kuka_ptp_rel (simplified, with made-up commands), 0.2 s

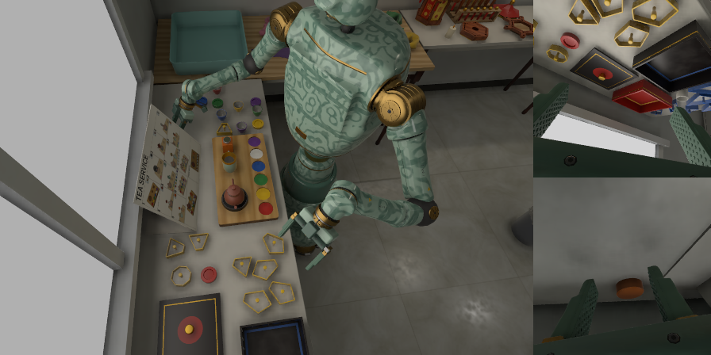R joints 1 32 6 87 48 -65 19, 455 -473 40, 54 -8 -84, 14 99 0, 55. L joints 14 49 -9 129 66 -101 66, 466 331 270, 64 0 -77, -1 100 0, 110. Torso joints 413. Base. Camera 728 472 1095, -35 -39 -85, -79 62 4

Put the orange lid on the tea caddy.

R: PTP_REL {A1 4.04, A2 -0.47, A3 -1.76, A4 -4.86, A5 -0.50, A6 1.29, A7 -1.64}
L: PTP_REL {A1 0.19, A2 -0.10, A3 -0.15, A4 -0.20, A5 -0.02, A6 -0.02, A7 -0.07}
